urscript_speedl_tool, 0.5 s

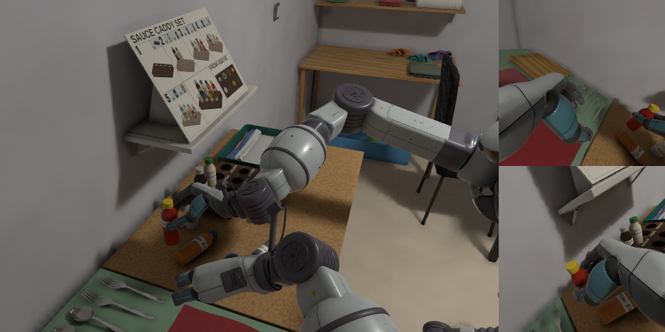R -204 626 735, -82 52 -24, -29 0 96, 35, tips 21 31 153, 30 85 154, 6 87 154. L -92 588 512, -35 70 62, 87 0 49, 61, tips 21 -17 154, 30 -98 155, 6 -98 154. Base. Camera 768, 0 53 85, 100 0 0

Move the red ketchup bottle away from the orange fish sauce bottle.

speedl(in_tool([0.033, 0.019, 0.090, -0.09, -0.01, 0.07]), a=5) # right
rq_move(212) # right
set_thumb([0.000, 0.000, 0.000]) # right
set_index([0.000, 0.000, 0.000]) # right
set_middle([0.000, 0.000, 0.000]) # right
speedl(in_tool([0.000, 0.000, 0.000, 0.00, 0.00, 0.00]), a=5) # left
rq_move(125) # left
set_thumb([0.000, 0.000, 0.000]) # left
set_index([0.000, 0.000, 0.000]) # left
set_middle([0.000, 0.000, 0.000]) # left
set_base([0.000, 0.000, 0.000])
